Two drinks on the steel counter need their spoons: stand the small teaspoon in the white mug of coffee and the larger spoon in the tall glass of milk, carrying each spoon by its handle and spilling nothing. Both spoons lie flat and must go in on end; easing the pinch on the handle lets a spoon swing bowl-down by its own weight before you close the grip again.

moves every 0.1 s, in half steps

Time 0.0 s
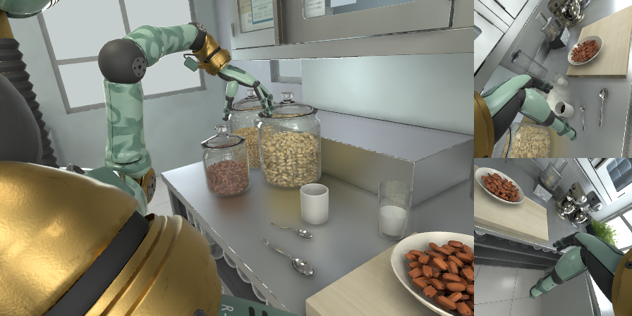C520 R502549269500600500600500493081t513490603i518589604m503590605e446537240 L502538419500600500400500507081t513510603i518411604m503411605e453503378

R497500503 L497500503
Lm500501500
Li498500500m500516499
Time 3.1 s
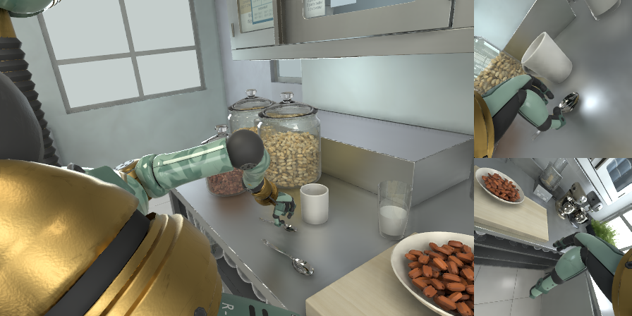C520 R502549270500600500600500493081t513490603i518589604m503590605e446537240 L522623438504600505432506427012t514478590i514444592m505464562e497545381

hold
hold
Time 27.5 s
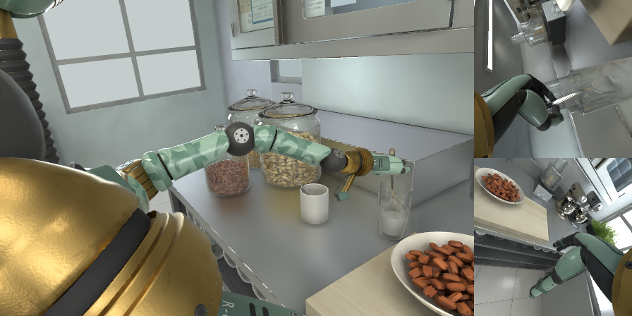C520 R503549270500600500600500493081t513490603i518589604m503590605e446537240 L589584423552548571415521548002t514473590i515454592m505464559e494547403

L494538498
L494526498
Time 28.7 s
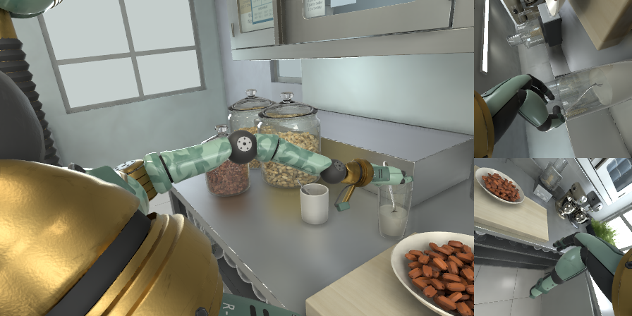C520 R503549270500600500600500493081t513490603i518589604m503590605e446537240 L589590423552547571415521548007t514475591i515447592m505464560e495551403

hold
hold
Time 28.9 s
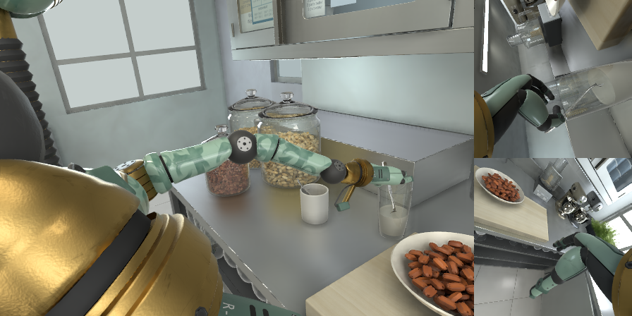C520 R503549270500600500600500493081t513490603i518589604m503590605e446537240 L589590423552547571415521548007t514475591i515447592m505464562e495551403

hold
hold
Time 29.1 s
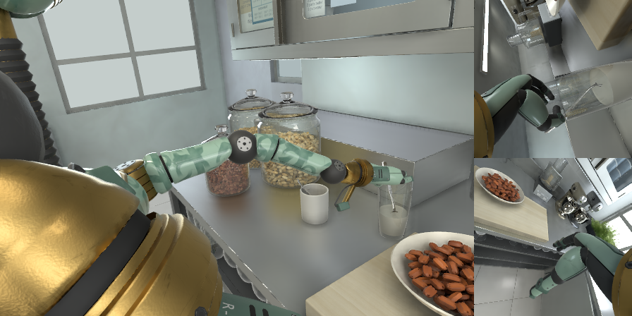C520 R503549270500600500600500493081t513490603i518589604m503590605e446537240 L589590423552548571415521548007t514475591i515447592m505464562e495551403

L490500500
L488498498
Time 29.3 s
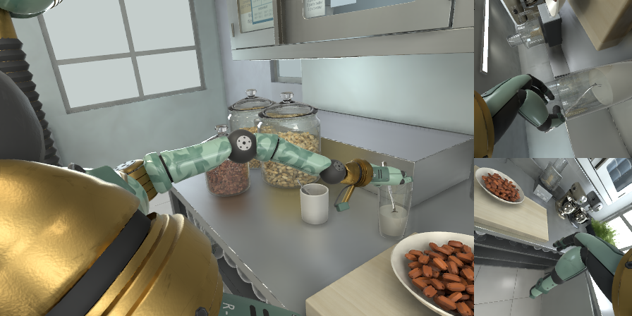C520 R503549270500600500600500493081t513490603i518589604m503590605e446537240 L588590423552547571415521548007t514475591i515447592m505464562e495551404

hold
hold
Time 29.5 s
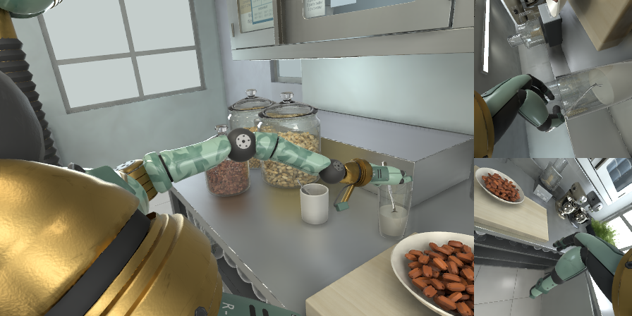C520 R502549270500600500600500493081t513490603i518589604m503590605e446537240 L588590423552547571415521548007t514475591i515447592m505464562e495550404

hold
L488486493t500503500i500497499
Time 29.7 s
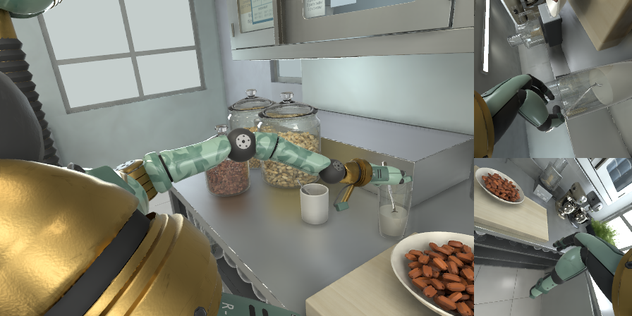C520 R503549270500600500600500493081t513490603i518589604m503590605e446537240 L588590422552548571415521548007t514475591i515447592m505464562e495550404

L475466483t500504500i500496499
L459446472t499511500i499488499
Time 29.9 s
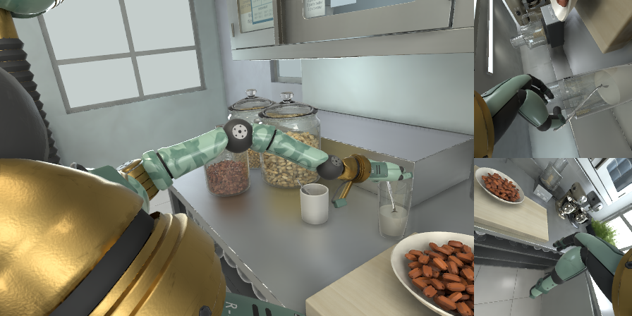C520 R503549270500600500600500493081t513490603i518589604m503590605e446537240 L586585420552547571415521548012t514478590i515443591m505464562e494545405

L442436463t498512501i498488500
L426440461
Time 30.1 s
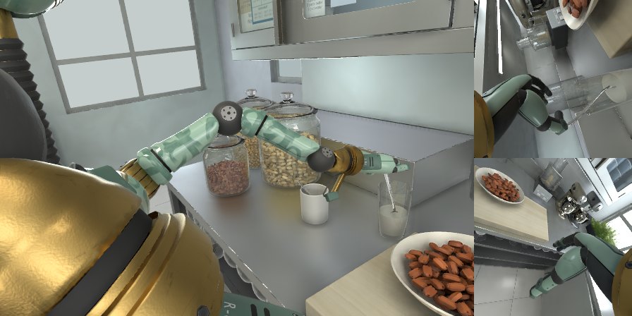C520 R503549270500600500600500493081t513490603i518589604m503590605e446537240 L579578415552547571415521548025t513486591i513435591m505464562e490536406

L418450462t499504500
L420464469i500499500
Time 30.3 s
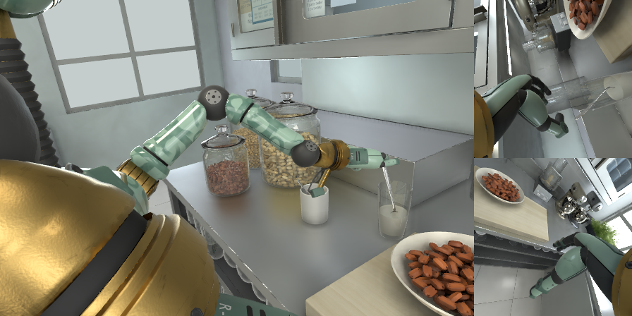C520 R502549270500600500600500493081t513490603i518589604m503590605e446537240 L570573411553547571415522549028t513488591i513433591m505464562e484527408

L428476475e463464511
L444486483e473478511
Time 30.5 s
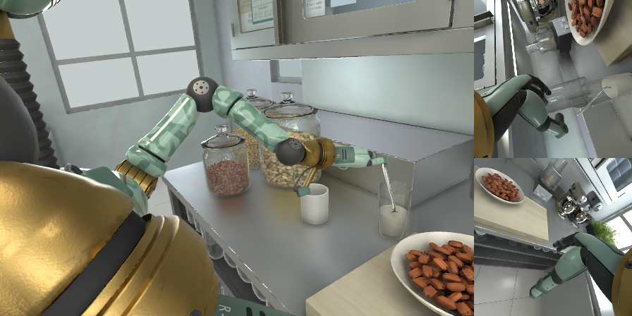C520 R502549269500600500600500493081t513490603i518589604m503590605e446537240 L562570408552547571415521548028t513488591i513433591m505464562e479523409

L461494491
L478498498
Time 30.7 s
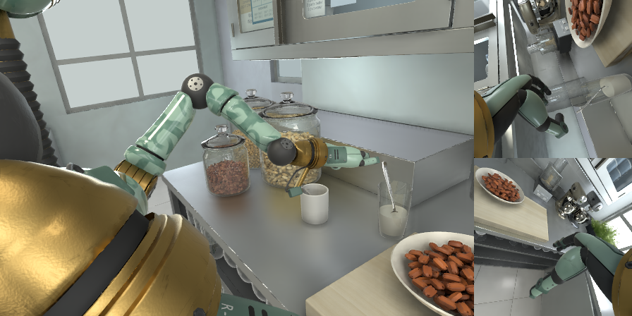C520 R502549270500600500600500493081t513490603i518589604m503590605e446537240 L559570407552547571415521548028t513488591i513433591m505464562e477521410

hold
L497500500
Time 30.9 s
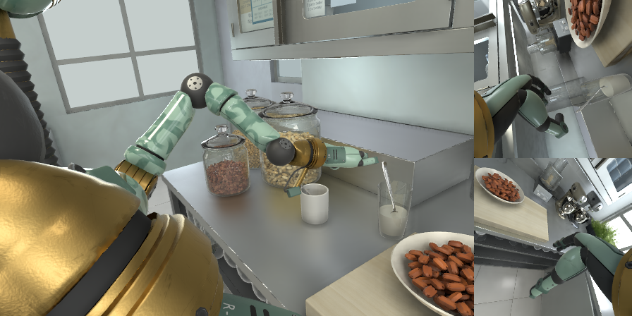C520 R503549270500600500600500493081t513490603i518589604m503590605e446537240 L559570408552547571415521548028t513488591i513433591m505464562e476521410

hold
hold
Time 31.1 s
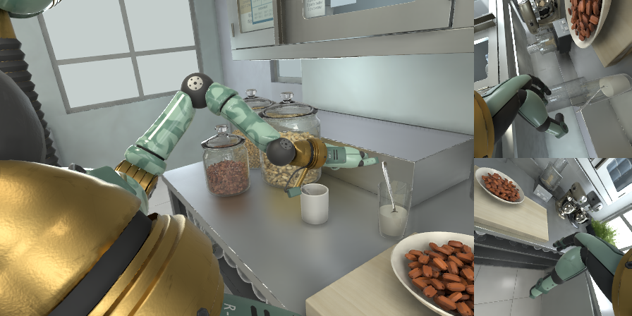C520 R503549270500600500600500493081t513490603i518589604m503590605e446537240 L559570407552547571415521548028t513488591i513433591m505464562e476521410

hold
L499500502
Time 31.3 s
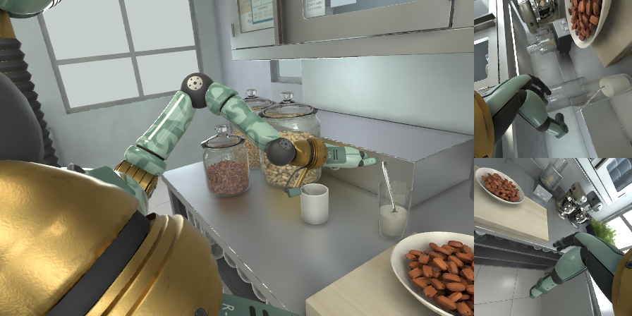C520 R502549270500600500600500493081t513490603i518589604m503590605e446537240 L559570407552547571415521548028t513488591i513433591m505464562e476521410

L500500503
hold
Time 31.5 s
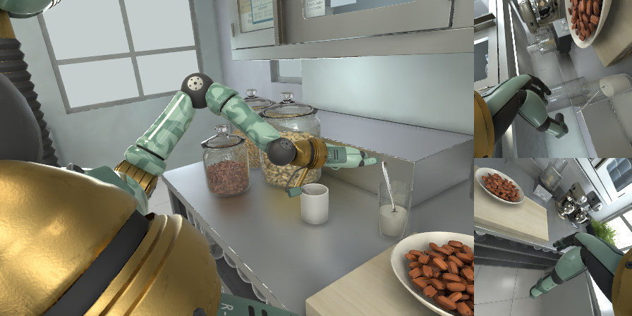C520 R502549270500600500600500493081t513490603i518589604m503590605e446537240 L559570407552547571415521548028t513488591i513433591m505464562e476521410

L499500502
hold
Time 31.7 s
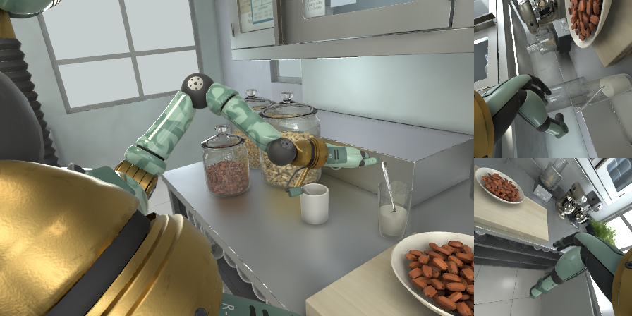C520 R503549270500600500600500493081t513490603i518589604m503590605e446537240 L559570407552547571415521548028t513488591i513433591m505464562e476521410

hold
hold
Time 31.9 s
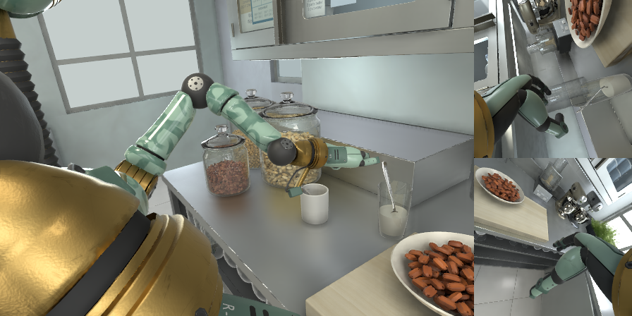C520 R503549270500600500600500493081t513490603i518589604m503590605e446537240 L559570407552547571415521548028t513488591i513433591m505464562e477521410

hold
hold
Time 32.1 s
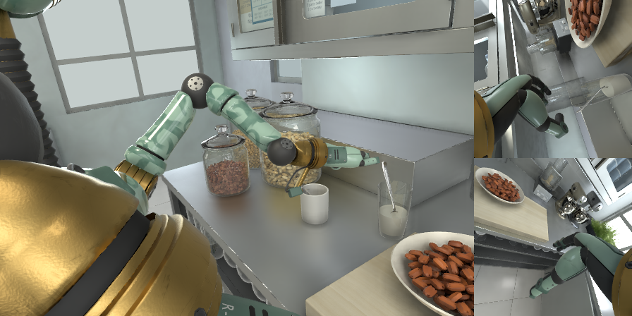C520 R502549270500600500600500493081t513490603i518589604m503590605e446537240 L559570407552547571415521548028t513488591i513433591m505464562e477521410

hold
hold
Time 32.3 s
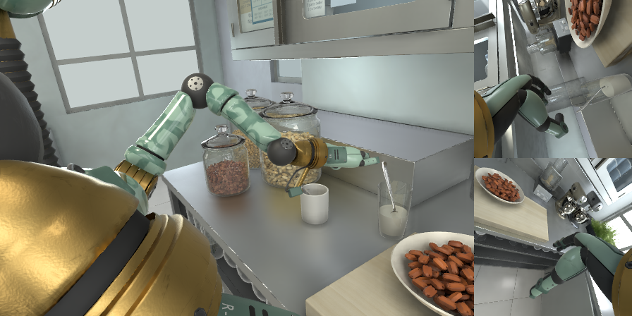C520 R502549270500600500600500493081t513490603i518589604m503590605e446537240 L559570407552547571415521548028t513488591i513433591m505464562e477521410

hold
hold
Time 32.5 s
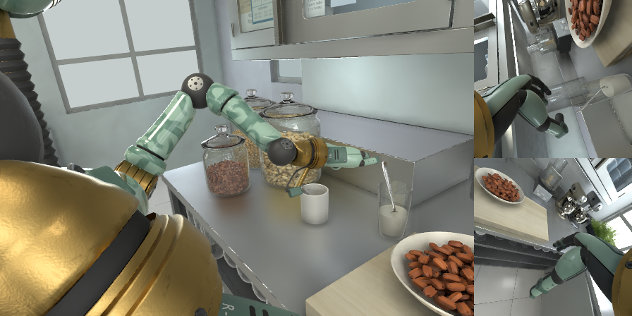C520 R503549270500600500600500493081t513490603i518589604m503590605e446537240 L559570407552547571415521548028t513488591i513433591m505464562e477521410

hold
hold
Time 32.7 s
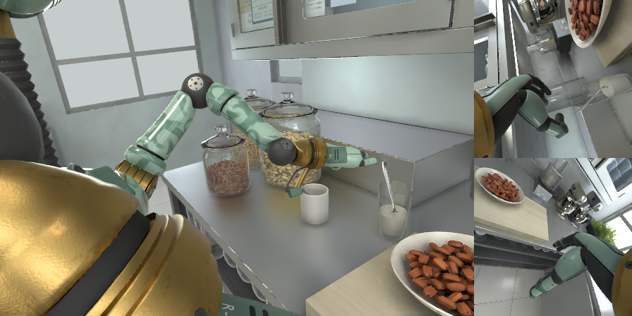C520 R503549270500600500600500493081t513490603i518589604m503590605e446537240 L559570407552547571415521548028t513488591i513433591m505464562e477521410

hold
hold
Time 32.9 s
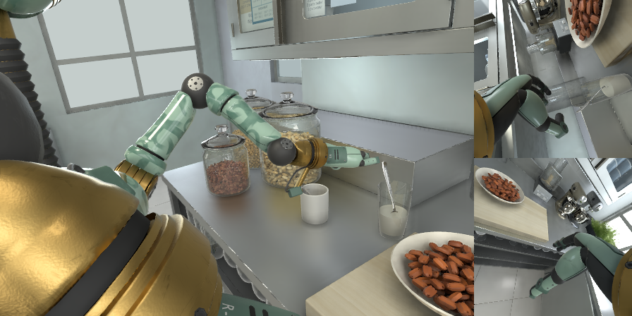C520 R502549270500600500600500493081t513490603i518589604m503590605e446537240 L559570407552547571415521548028t513488591i513433591m505464562e477521410

done
